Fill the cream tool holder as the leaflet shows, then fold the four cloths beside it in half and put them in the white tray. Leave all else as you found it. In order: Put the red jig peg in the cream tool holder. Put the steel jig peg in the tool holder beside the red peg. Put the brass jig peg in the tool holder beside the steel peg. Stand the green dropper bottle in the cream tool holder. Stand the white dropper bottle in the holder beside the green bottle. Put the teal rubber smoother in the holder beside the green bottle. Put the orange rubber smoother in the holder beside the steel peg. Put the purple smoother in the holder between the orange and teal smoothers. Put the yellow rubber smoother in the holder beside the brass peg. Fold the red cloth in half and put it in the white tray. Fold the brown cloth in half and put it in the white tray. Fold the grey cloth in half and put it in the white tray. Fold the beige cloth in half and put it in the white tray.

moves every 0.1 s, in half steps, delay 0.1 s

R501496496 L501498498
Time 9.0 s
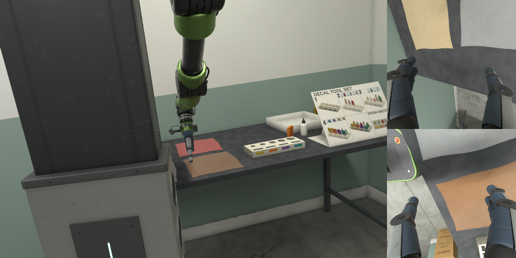C514 R483608563500600500498500600126t500425646i512574647m488574647e494523500 L391595587499588548502548412126t500575645i512426647m488426647e393532489

E491499
E470497
R500498494 E438494
E405491
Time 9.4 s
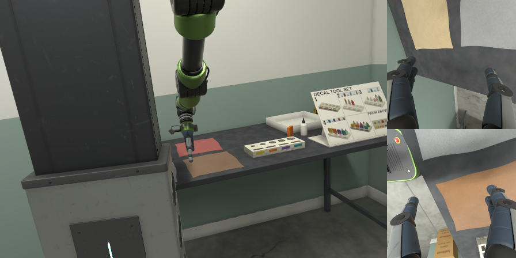C514 R483608563500600500498500600126t500425646i512574647m488574647e494522500 L391595587499588548502548412126t500575645i512426647m488426647e393532489

E376489
E357487
E350486
E355487
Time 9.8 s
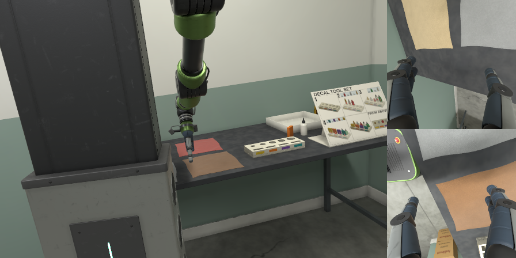C514 R483608563500600500498500600126t500425646i512574647m488574647e494523499 L391595587499588548502548412126t500575645i512426647m488426647e393532489

E372488
E399491
E435494
hold
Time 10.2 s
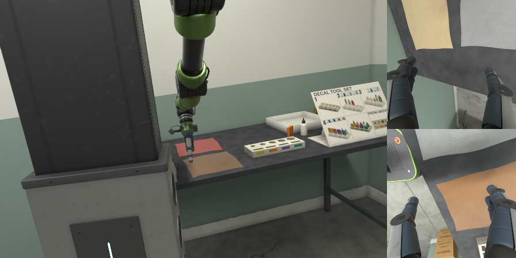C514 R483608563500600500498500600126t500425646i512574647m488574647e494523499 L391595587499588548502548412126t500575645i512426647m488426647e393532489

hold
hold
hold
hold
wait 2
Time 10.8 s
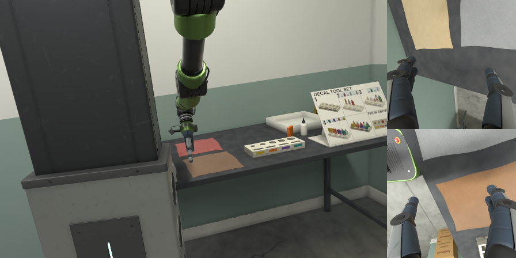C514 R483608563500600500498500600126t500425646i512574647m488574647e494523499 L391595587499588548502548412126t500575645i512426647m488426647e393532489

R501492496e499486507 L500492497
R501480496e499472507 L500480497e499478504
R501462496e499458507 L500462497e499462504
R501444496e499450504 L501446496e499450504
R500434494e499436510 L501436496e500444506
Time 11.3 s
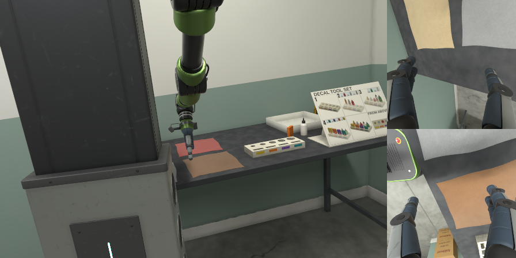C514 R483605563500600500498500600126t500425646i512574647m488574647e494520499 L391591587499588548502548412126t500575645i512426647m488426647e393530489

R500434494e499432510 L501436496e500440506
R500436494e498428514 L500438497e500438506
R501440496e499434510 L500442497e500438506
R501440496e500434508 L500442497e500438506
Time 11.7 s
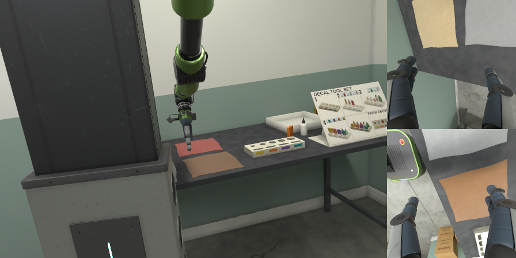C514 R483594563500600499498501600126t500425646i512574647m488574647e494511499 L391580587499588548502548412126t500575645i512426647m488426647e393520489

R503444494e500438506 L500446497e500440506
R501452493e499438507 L500454497e500440506
R501466493e499448510 L500468497e499452507
hold
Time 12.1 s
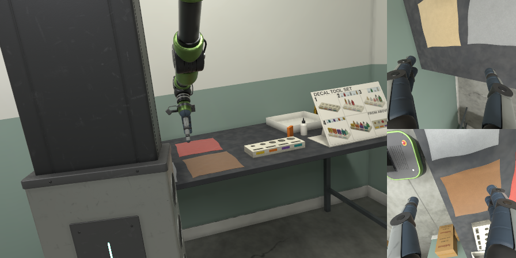C514 R483585563500600500498500600126t500425646i512574647m488574647e494501499 L391571587499588548502548412126t500575645i512426647m488426647e393510489

hold
hold
hold
hold
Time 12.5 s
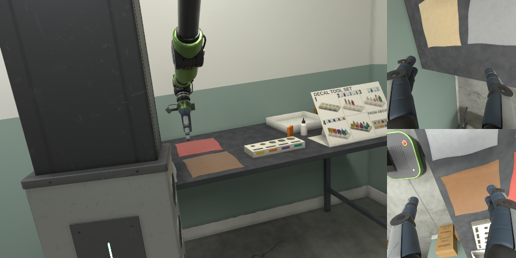C514 R483584563500600500498500600126t500425646i512574647m488574647e494498500 L391570587499588548502548412126t500575645i512426647m488426647e393507489

hold
R491498495504494501500t500501500i500499500m500499500 L484500493503498500500
R480500495506486503500 L466504490504494501500
R467502497509478503500t500504502i500497501m500497501 L442510486504490501500
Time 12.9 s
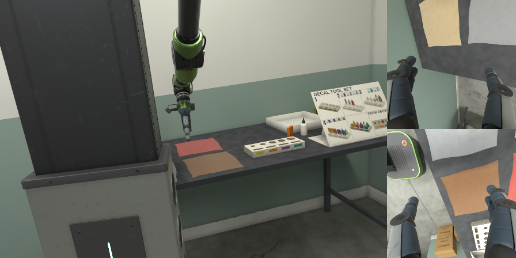C514 R482584563500600501496499600126t500426646i512573647m488573647e494499499 L389570587499587548503548413126t500575645i512426647m488426647e393508489

R459502497510472504500t500503500i500497500m500497500 L427512484504486501500
R450504494510466507500t500505501i500496501m500496501 L415512480506484500500
R446504493510462507500t500500499i500499499m500499499 L409514474506484500500
R445502492510460507500t500502500i500498500m500498500 L404516470506482500500
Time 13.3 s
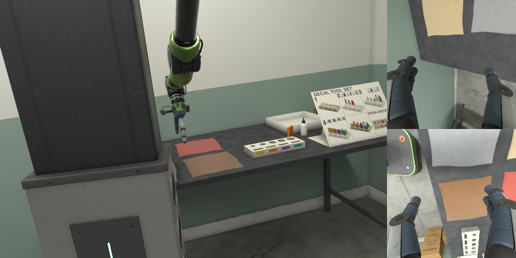C514 R475585563496600506479494598122t500430647i512569647m488569647e491501496 L377573585494586551509551414126t500575645i512426647m488426647e389510486

R447502489510460504500t500509503i500493502m500493502 L406514469504482501500
R447502486510460504500t500501500i500499500m500499500 L407516465504482501500
R447502486509460505500t500506501i500495501m500495501 L408514463504482501500
R447502483507460504500t500497497i500501498m500501498 L408514460504480501500
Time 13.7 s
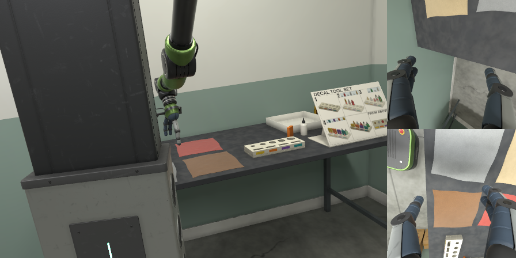C514 R465586562491599510456487589114t500434648i512566648m488566648e486505492 L360576579489585552518553417126t500575645i512426647m488426647e383513481

R450500483507460504500t500500498i500499499m500499499 L410514459504480501500
R450498480507460504500t500500498i500499499m500499499 L411514455504480501500
R450500477507460504500t500505501i500496501m500496501 L414512452506482503500
R453498477506460503500t500502500i500498500m500498500 L415512447506482503500
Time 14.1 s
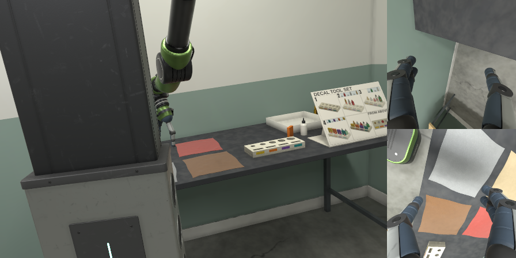C514 R455586559486598511437482575111t500435646i512564647m488564647e483507488 L343579573482583552528555421126t500575645i512426647m488426647e378516476

R453498475506460503500t500506501i500497500m500497500 L416512446504482504500
R457498473506458500500t500514501i500490501m500490501 L418512444503480503500
R457496473506458500500t500503499i500497499m500497499 L420512442504480504500
R457498470506458500500t500502500i500497500m500497500 L422512440506480503500
